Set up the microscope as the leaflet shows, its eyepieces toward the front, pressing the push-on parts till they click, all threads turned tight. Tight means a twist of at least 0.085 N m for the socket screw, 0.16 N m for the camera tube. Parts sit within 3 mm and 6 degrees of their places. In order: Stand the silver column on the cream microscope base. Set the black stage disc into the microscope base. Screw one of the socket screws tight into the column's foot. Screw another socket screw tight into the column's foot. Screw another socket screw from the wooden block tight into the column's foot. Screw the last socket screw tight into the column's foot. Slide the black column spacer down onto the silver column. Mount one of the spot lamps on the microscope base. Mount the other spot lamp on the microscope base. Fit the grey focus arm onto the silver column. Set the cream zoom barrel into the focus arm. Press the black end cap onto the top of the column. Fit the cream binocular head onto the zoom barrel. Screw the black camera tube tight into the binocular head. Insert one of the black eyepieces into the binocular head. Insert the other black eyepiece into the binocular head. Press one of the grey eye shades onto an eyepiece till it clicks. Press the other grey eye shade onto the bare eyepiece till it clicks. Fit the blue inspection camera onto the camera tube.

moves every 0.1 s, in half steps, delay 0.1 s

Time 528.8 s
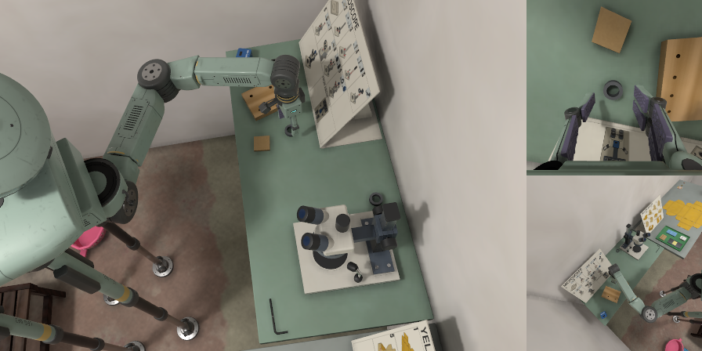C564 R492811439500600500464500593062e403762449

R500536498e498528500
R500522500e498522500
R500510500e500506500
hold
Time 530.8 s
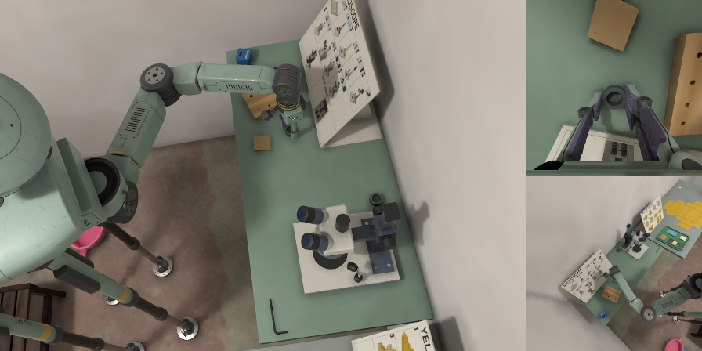C564 R492815439501600500464500593036e403764449

R500414486504504488500
R502396476506506484500
R501396464506506482500
R499400450506506482500e486466500
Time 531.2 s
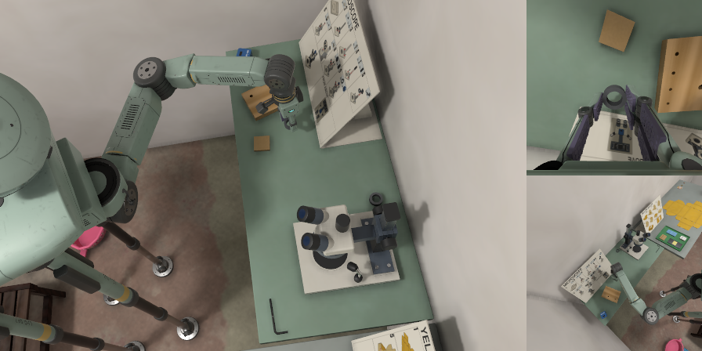C564 R492798435510599503466500594036e399756450

R499402440506506482500
R501410430506508482500
R501416424506508482500
R501424418506506480500
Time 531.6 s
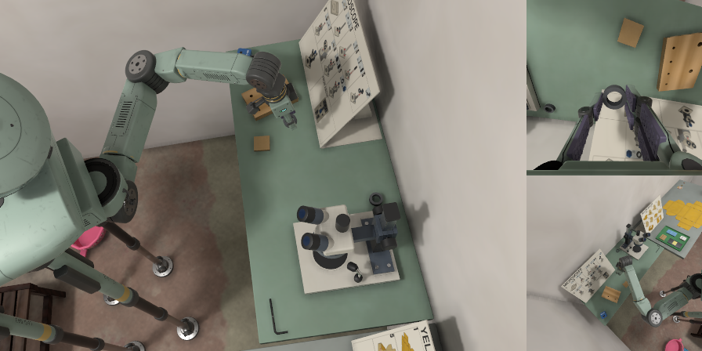C564 R492778422523597507471500596036e399748449

R500428412504506480500
R500430406504506480500
R500434404504508482500
R500442402504508482500
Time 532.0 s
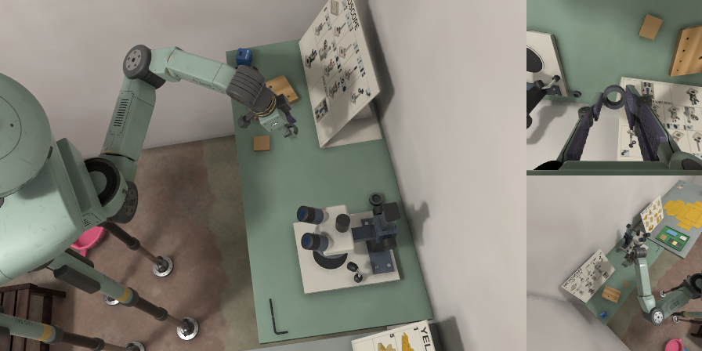C564 R492761401539592510476500597036e402740446

R500446400504506480500
R498450398504506480500
R498454398504508480500
R500458392502508480500e541462467
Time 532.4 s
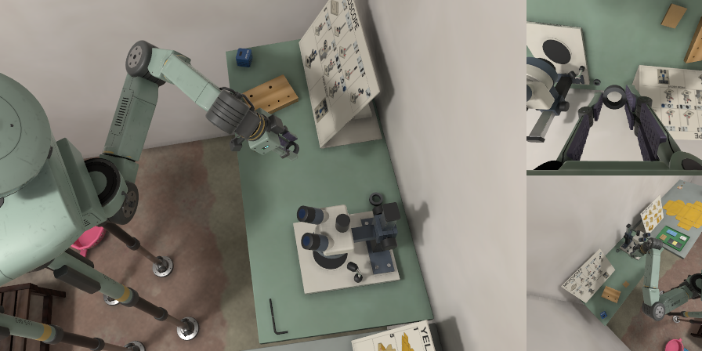C564 R492751380552585511480500598036e408730440

R500464392502508480500e545462461
R498470390502506480500e551464457
R498480392504506480500e569482453
R500500396502508480500e569492453
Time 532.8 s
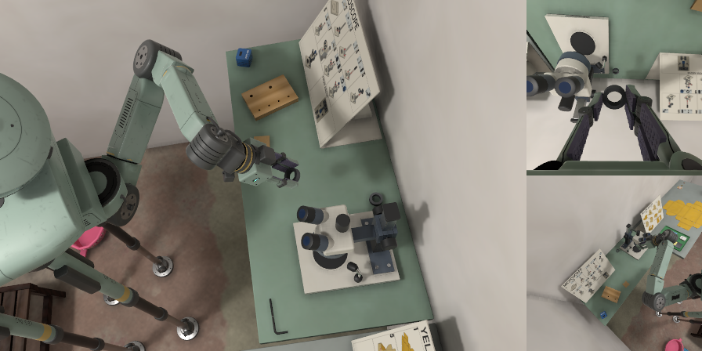C564 R492745360563577510484501599036e419724432

R506518410502508482500e567508459
R509526444502504488500e557522471
R512524474500502494500e538528487
R510516492
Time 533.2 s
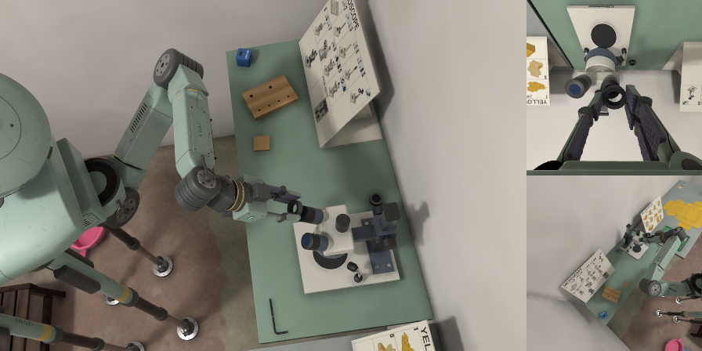C564 R493748344571570508488500599036e431727425

hold
hold
hold
R502502502
R504504502
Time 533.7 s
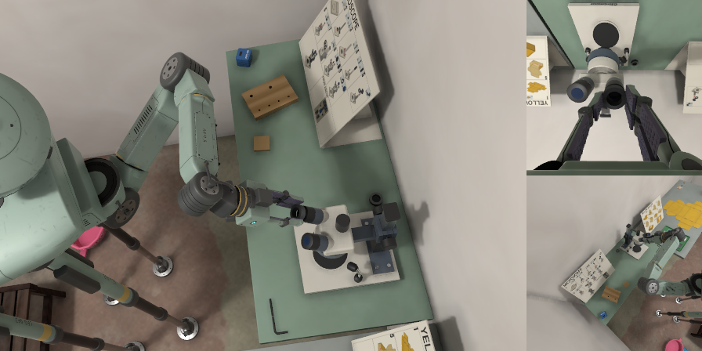C564 R494749344571570508488501599036e431727425

R506506500
R506506500
R504504500
hold
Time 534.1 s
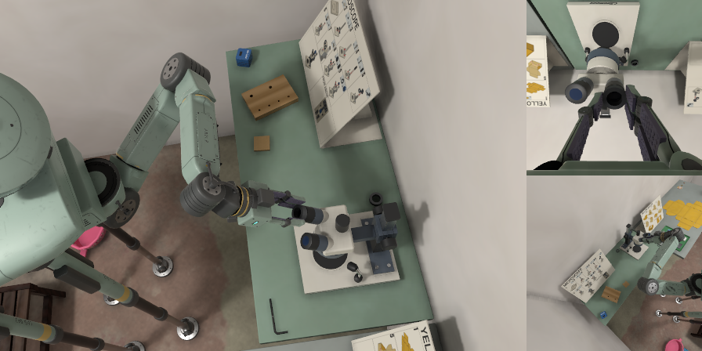C564 R495750344571570508488501599036e432728425

hold
R504504500
R506508500
R510510500
R512512502
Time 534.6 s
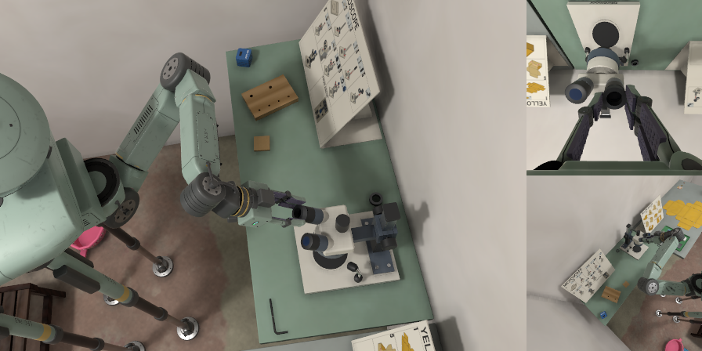C564 R495750344571570508488501599036e432728425

hold
hold
hold
hold
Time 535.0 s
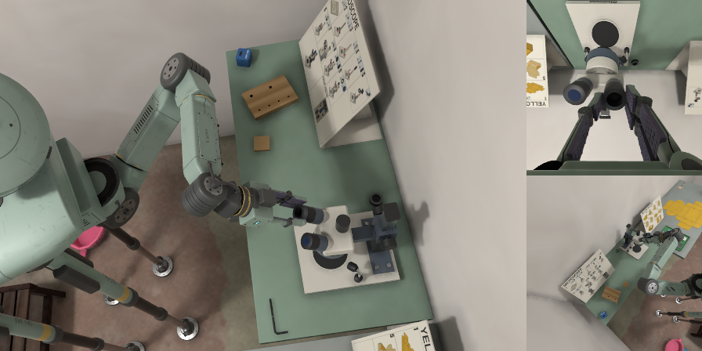C564 R495751344571570508488501599036e432728425

R506506500
hold
hold
hold
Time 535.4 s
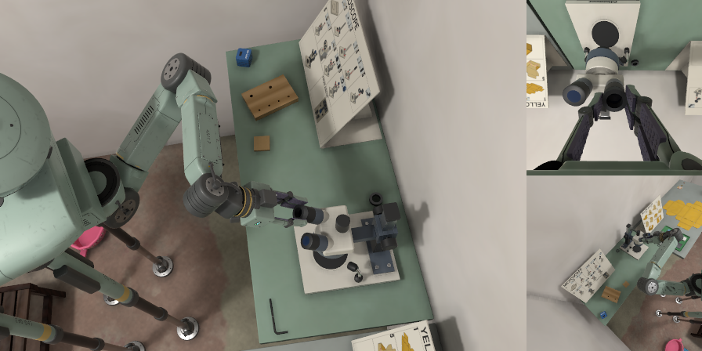C564 R496751344571570508488501599036e432728425

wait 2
R502500498
R500498498
R498498500
R496496500
hold
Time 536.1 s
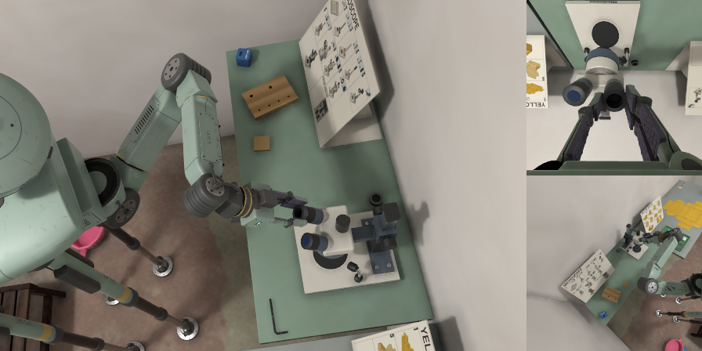C564 R496751344571570508488501599036e432728425

hold
hold
R498498498
R496496498
R496496500
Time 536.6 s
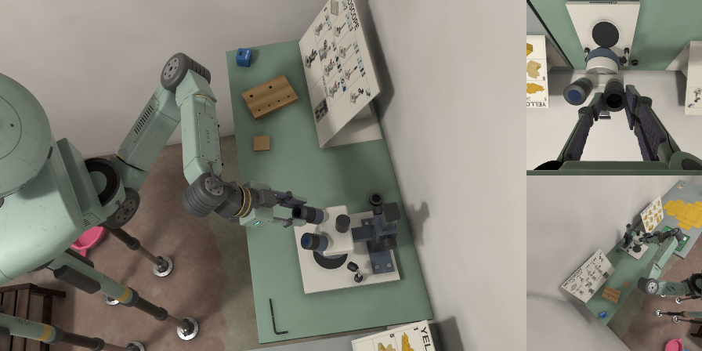C564 R495751344571570508488500599036e432728425

R496496500
hold
hold
hold
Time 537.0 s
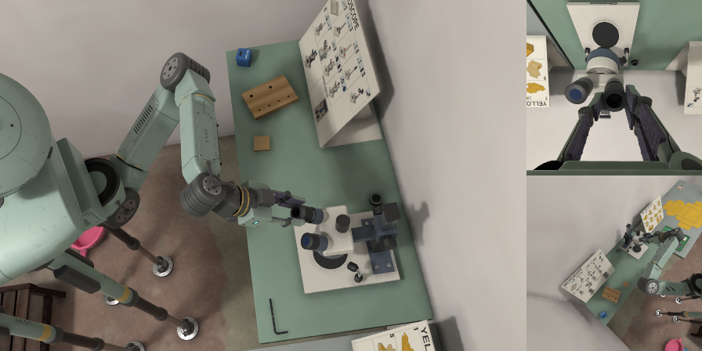C564 R495750344571570508488501599036e431727425

R502502500
R504504500
R504504500
R504504500
hold
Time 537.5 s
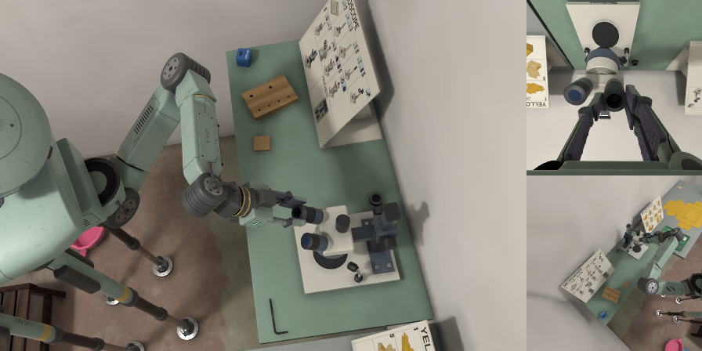C564 R495751344571570508488501599036e432728425

hold
hold
R500500500500500500514
hold
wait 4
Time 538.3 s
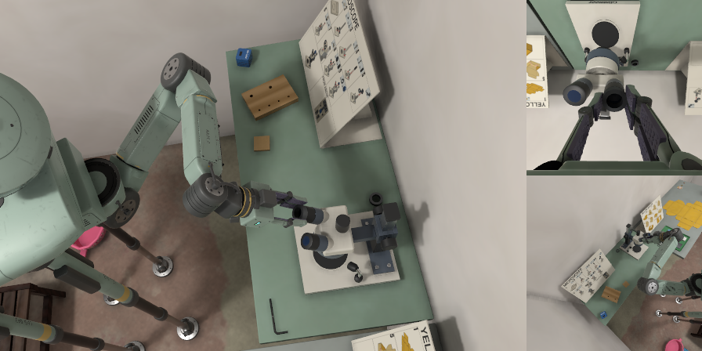C564 R496751344571570508488500599039e432728425

hold
hold
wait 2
R494494500
R488488500
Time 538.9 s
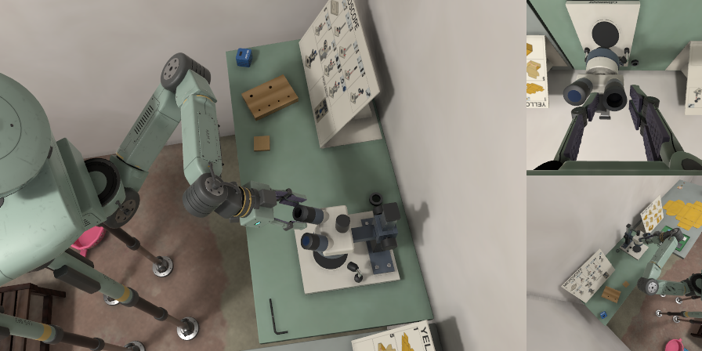C564 R495751344571570508488501599050e432728425

R484486498
R486488498500500500460
R494494496500500500460
R500498494498500500460
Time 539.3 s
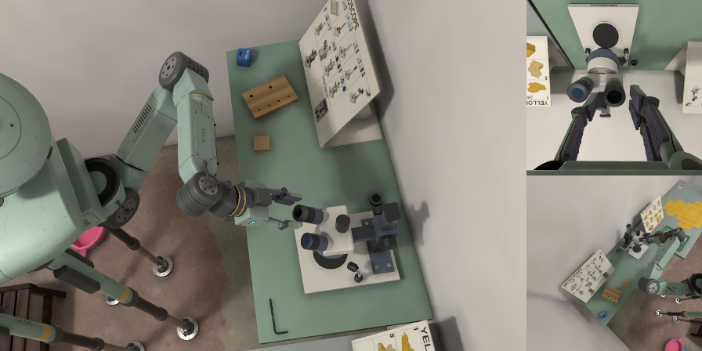C564 R493748344571570508488501599042e431726425

R502500494500500500460
R502500498500502500466
hold
hold
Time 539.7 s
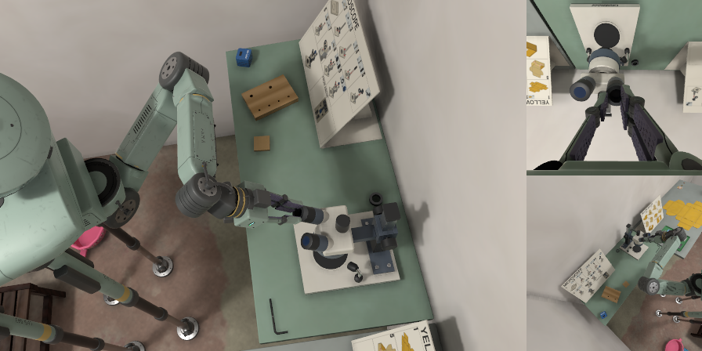C564 R493748343571570507489501599007e431726425

hold
hold
hold
hold
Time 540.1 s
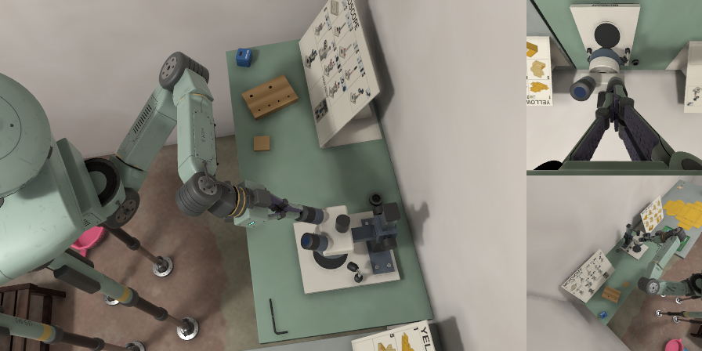C564 R493748343571570507489501599000e431726425

R502502500
R504506500
R506506500
R506506500
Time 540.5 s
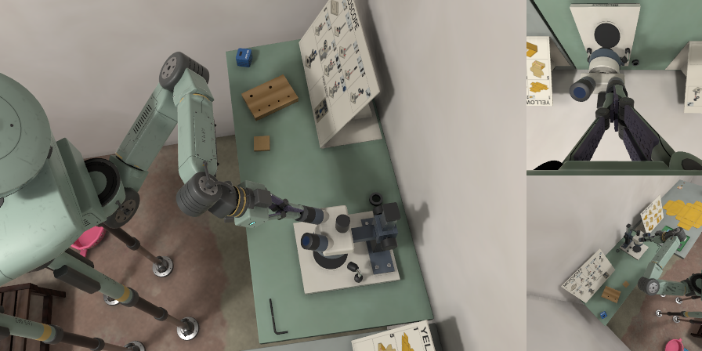C564 R494749343571570507489501599000e431727425

hold
hold
R508506502
R510510502
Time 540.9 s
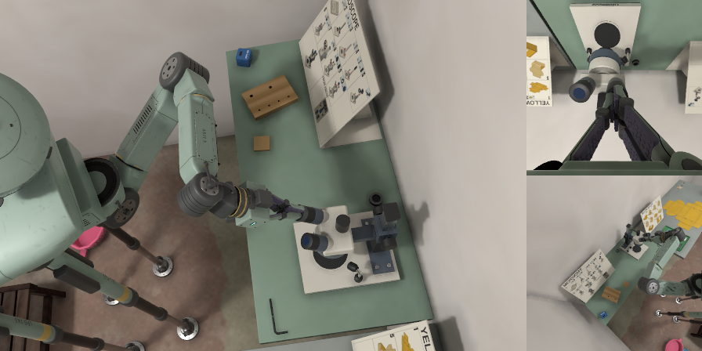C564 R494749343571570507489501599000e431727425

R512514502
R514516500
R512518502
hold
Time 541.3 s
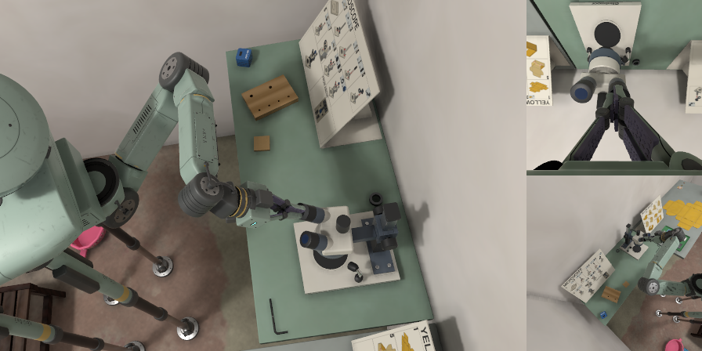C564 R494750343572569507489501599000e431727425

hold
hold
R508510500
R504504500
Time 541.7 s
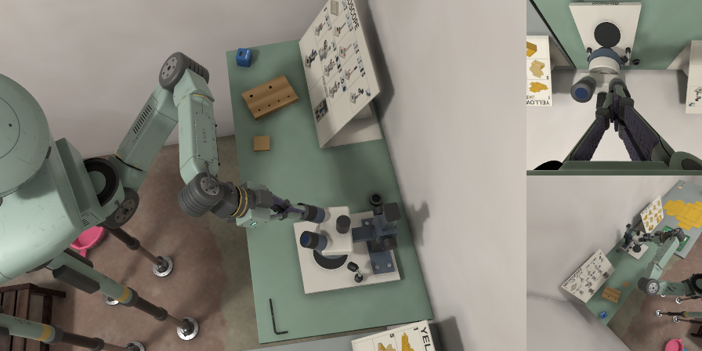C564 R494750343572569507489501599000e431727425

R498498500
R492492500500498500540
R490492500500498500540
R494496500500500500540
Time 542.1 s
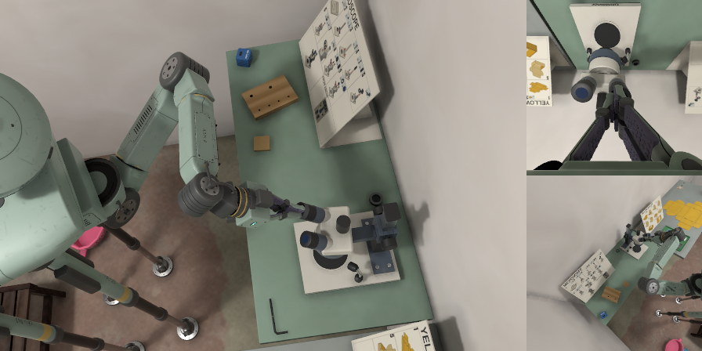C564 R493749343571570508488501599001e431726425

R500500500500500500540
R500500500500500500538
hold
hold
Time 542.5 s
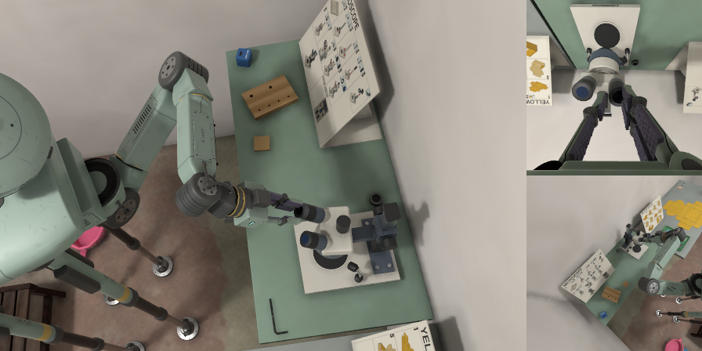C564 R493748343571570508488501599034e431726425

hold
hold
hold
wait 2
R502486502500498504512
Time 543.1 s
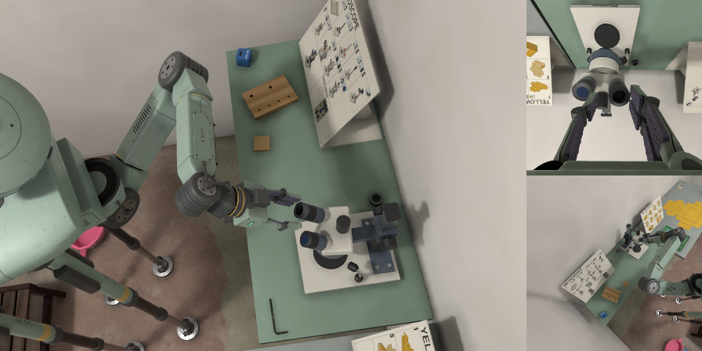C564 R493748343571570508488501599050e431726425

R508472508500494506500e506492490
R530464521498488512500
R557470535496482518500
R579488549494478522500
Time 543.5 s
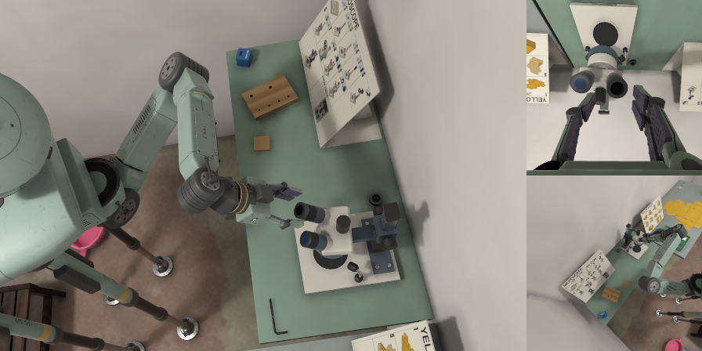C564 R497743346566574511483501598062e432723422

R587512552494478522500
R589532554494478522500
R587542550494478520500e538522477
R583552548492476520500e540530477
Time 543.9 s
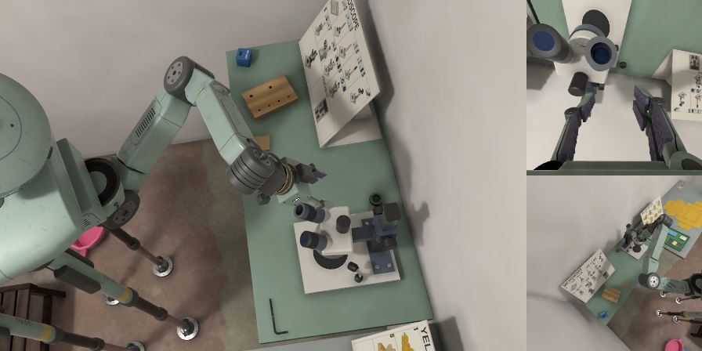C564 R516747358549586517465501594062e438725417

R579560547492478518500e540534477
R575566547492478518500
R571572543490478518500
R567578539488478518500
